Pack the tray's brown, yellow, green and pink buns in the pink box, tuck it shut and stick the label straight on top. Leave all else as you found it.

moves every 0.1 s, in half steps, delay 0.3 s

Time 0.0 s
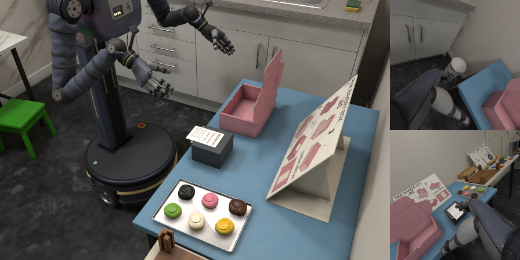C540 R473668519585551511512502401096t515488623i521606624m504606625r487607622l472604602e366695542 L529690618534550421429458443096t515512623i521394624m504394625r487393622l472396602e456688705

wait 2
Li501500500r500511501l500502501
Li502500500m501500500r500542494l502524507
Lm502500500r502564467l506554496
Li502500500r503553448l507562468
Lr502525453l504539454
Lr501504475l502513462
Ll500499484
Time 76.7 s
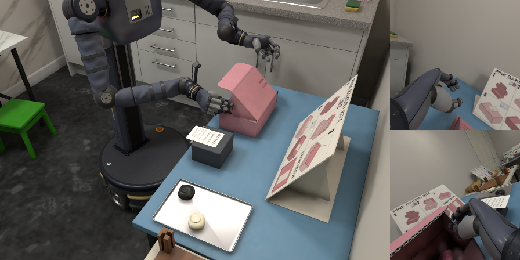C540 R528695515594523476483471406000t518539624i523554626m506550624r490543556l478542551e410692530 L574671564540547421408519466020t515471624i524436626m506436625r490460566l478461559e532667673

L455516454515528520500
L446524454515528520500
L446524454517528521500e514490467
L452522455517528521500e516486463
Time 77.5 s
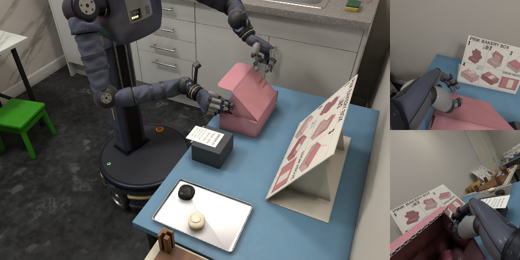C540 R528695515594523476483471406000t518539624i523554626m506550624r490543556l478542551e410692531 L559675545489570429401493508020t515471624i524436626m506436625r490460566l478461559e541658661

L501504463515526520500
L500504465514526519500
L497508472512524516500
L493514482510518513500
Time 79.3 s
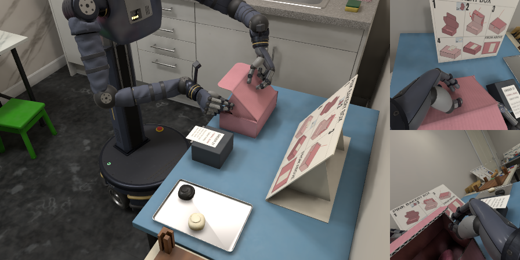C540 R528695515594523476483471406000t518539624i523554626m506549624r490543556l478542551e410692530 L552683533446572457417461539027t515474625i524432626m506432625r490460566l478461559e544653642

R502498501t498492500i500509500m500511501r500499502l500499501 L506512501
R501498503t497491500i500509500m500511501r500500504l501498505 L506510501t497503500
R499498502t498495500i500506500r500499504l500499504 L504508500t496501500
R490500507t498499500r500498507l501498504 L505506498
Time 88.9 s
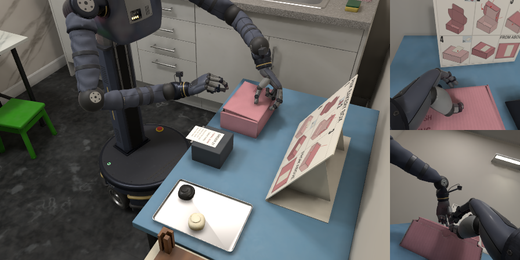C540 R522694545592540498538410478004t515538625i524555626m507559627r490540566l479539559e403680509 L562701526461578451409474532046t513482625i524422626m506422625r490460566l478461559e541659636

R494492493
Lt498497500
Lt498497500
Lt499497500
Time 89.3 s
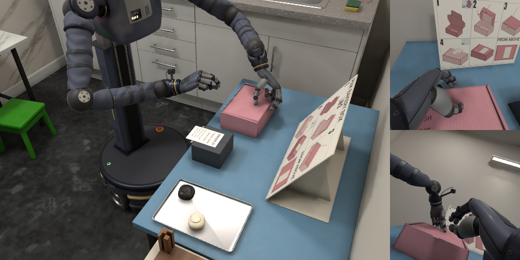C540 R516689541592540498538410478003t515538625i524555626m507556626r490540566l479539559e396676505 L562702525467579449407482533046t513483624i524422626m506422625r490460566l478461559e540661638

L502510501
Lt499497500
hold
hold
R501502498 Lt499498500
R502502496
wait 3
R497500492t500492500i500508500m500508500 L500502500
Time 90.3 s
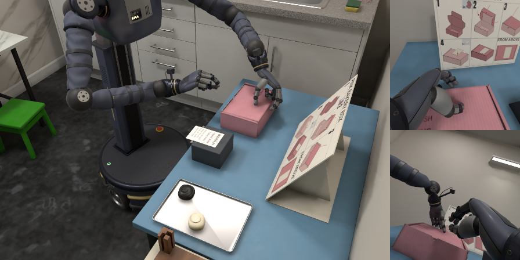C540 R516689541592540498538410478003t515538625i524555626m507556626r490540566l479539559e396676505 L562702526467579449407483533047t515484624i524422626m506422625r490460566l478461559e540661638

R489500484t500484500i500515500m500516500 L502492501
R481500470t500480500i500520500m499518500 L505476502t498499500
R473498458500502500500i500516500m500515500 L509462508t500501500
R460498441499502502500 L520460524t501502500
R451498428499502502500i500503500e446454470 L533466539e516474533
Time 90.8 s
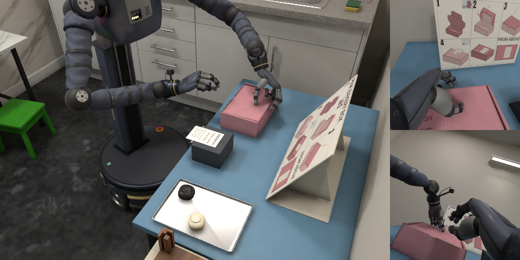C540 R515689539592540498538410478015t515532625i524562626m507563626r490540566l479539559e394675504 L562702526467579449407483533046t514483624i524422626m506422625r490460566l478461559e540660639

R446496418499504502500e441446470 L541478546
R444498412498504504500t500499500e439446475 L541490546
R441498411498504504500e439444480 L530498535
R441496411e444444484 L519500521
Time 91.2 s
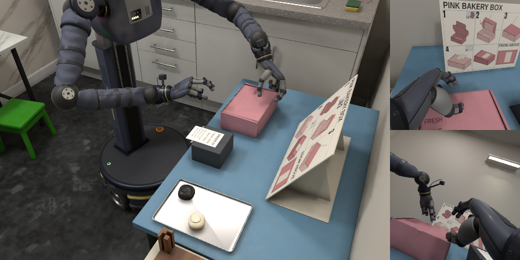C540 R506688527591540497539411478045t515517625i524577626m507577626r490540566l479539559e385668499 L567694531468579449407483533047t514484624i524422626m506422625r490460566l478461559e543656643

R444498414499502502500e450448489 L509500510
R449500421498504504500e458454492
R458498436
R467498451
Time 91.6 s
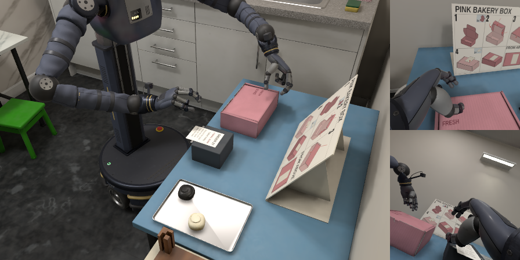C540 R493688507590542494540411478046t515516625i524577626m507578626r490540566l479539559e371656494 L573693538467579449407483533047t514484624i524422626m506422625r490460566l478461559e544654649

R478500466
R487500479499502502500
R495500491
hold
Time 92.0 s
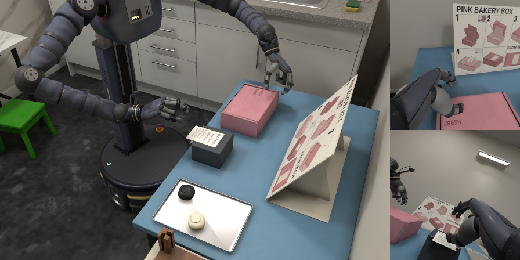C540 R484687493590544492541412478046t515516625i524577626m507578626r490540566l479539559e364648493 L574693539468579449407483533047t514484624i524422626m506422625r490460566l478461559e544654650

hold
hold
hold
R499500502
hold
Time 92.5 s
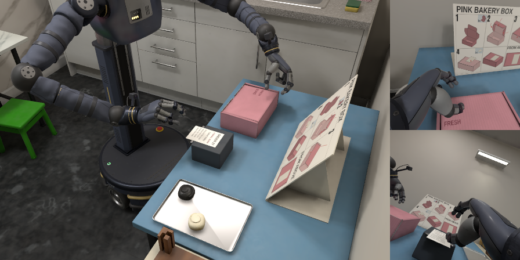C540 R482688490589544492542412478046t515516625i524577626m507578626r490540566l479539559e363646493 L574693539468579449407483533047t515484624i524422626m506422625r490460566l478461559e544654650

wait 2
R502510501t500506500i500494500m500494500
R504524500
R511546500498500499500i500494500m500494500
R516562498t500505500i500494500m500494500
R522560499t500505500i500494500m500494500
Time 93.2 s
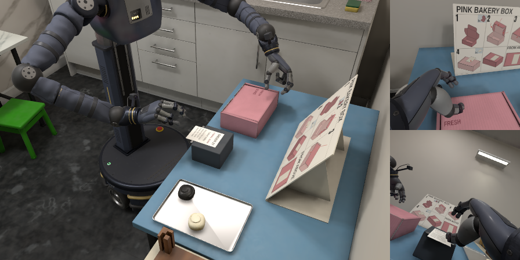C540 R482689490589544492542412478041t515519625i524574626m507575626r490540566l479539559e363647493 L574693539468579449407483533047t515484624i524422626m506422625r490460566l478461559e544654650

R527546499t500505500i500494500m500494500
R531528498t500505500i500494500m500494500
R534510497500500500500t500505500i500494500m500494500
R528500497t500505500i500494500m500494500
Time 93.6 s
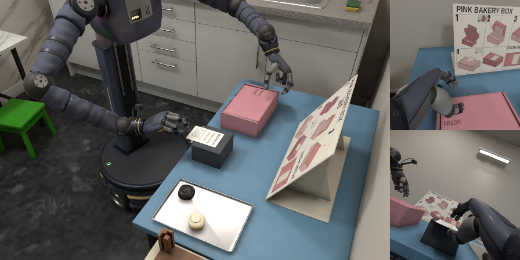C540 R486701490589544491541411479027t515525625i524567626m507567626r490540566l479539559e369654494 L574693539468579449407483533047t515484624i524422626m506422625r490460566l478461559e544654650

R518498499t500505500i500494500m500494500
Rt500506500i500494500m500494500
R501500498t500506500i500493500m500494500
Rt500506499i500493499m500494499
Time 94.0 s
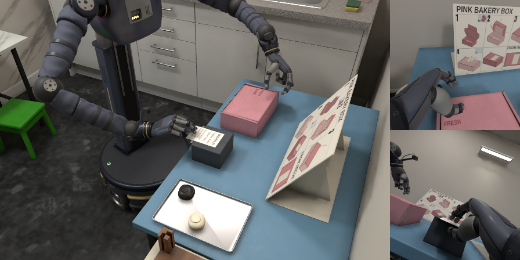C540 R493704489590544492541411479014t515531625i524560626m507560626r490540566l479539559e375659494 L574693539468579449407483533047t515484624i524422626m506422625r490460566l478461559e544654650

R500500500t500506499m500498499
Rt500506500
Rt500505498i499497499m499496498
Rt501510496i498495498m499492497r500500497l500500498
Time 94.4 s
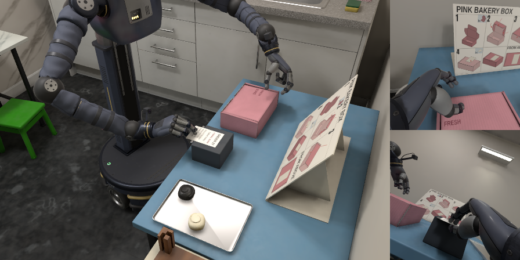C540 R493703489590544491541411479002t515537625i524552626m507555626r490540566l479539559e376659494 L574693539468579449407483533047t515484624i524422626m506422625r490460566l478461559e544654650

Rt501513494i497492497m499490495
Rm499491496r500500497l501500497
Rr500500497l501500497
R498498499r500500497
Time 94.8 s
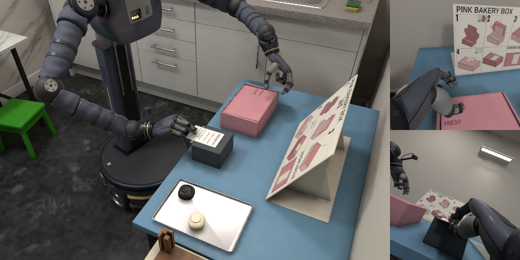C540 R493703489590543491541411479000t515539624i524552625m507554626r490540564l479539559e376659494 L574693539468579449407483533047t515484624i524422626m506422625r490460566l478461559e544654650

R497494501r500500497l500500498
R495482502t502511496r500500497l500500498
R492470503l500500498
R486456503
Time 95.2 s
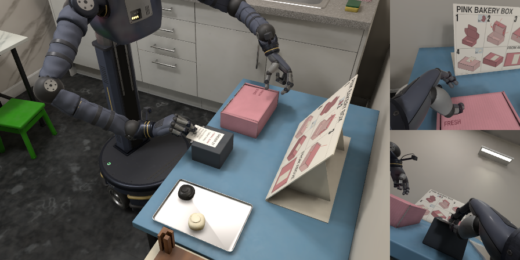C540 R493703489590544491541411479000t515540623i523551625m506553625r490540561l479539555e376659494 L574693539468579449407483533047t515484624i524422626m506422625r490460566l478461559e544654650

R483446504t502509497i499494498m500496498r500501498l500501498
R482442501t501506498i499495498m500497498
R482442501
R487456501r499501499l500501499
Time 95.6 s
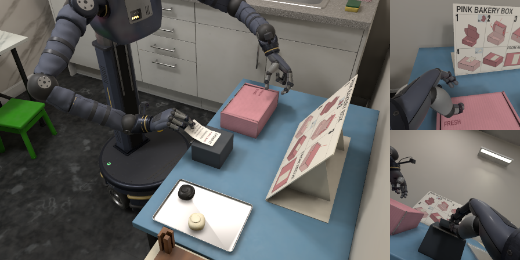C540 R491695489589544491541411479000t515540623i523551625m506552625r491540559l479539553e372656493 L574693539468579449407483533047t515484624i524422626m506422625r490460566l478461559e544654650

R491472500t501507498i499496498
R496486500
Rr500502499l500501499
hold
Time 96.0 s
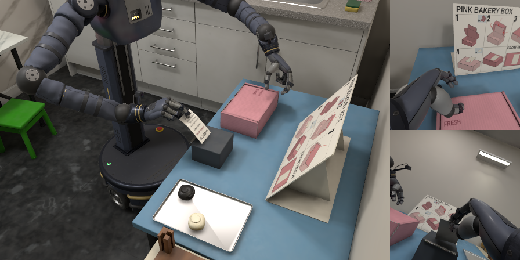C540 R488685490589544491541412479000t515540623i524550625m507552625r490541557l479541551e366649493 L574693539468579449407483533047t515484624i524422626m506422625r490460566l478461559e544654650

hold
R506496507 L496496500498498499500t500495500i500506500m500505500
R517492516501502498500 L490494502495496496500
R532488531e523514497 L483490504491494492500i500506500m500505500
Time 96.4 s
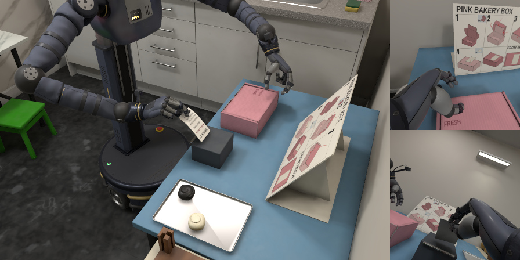C540 R488684490589544491541411479000t515540623i524551625m507552625r490543556l478542551e365648493 L574693539468579449407483533047t515484624i524422626m506422625r490460566l478461559e544654650

R546482544503502497500e537522496 L479486504488492488500t500496500i500506500m500505500
R560480557503504497500 L476484505486492487500t500496500i500506500m500505500
R571482566503504497500 L474484504488492488500i500506500m500505500
R579488569504504495500 L480488502491494492500t500496500i500506500m500505500
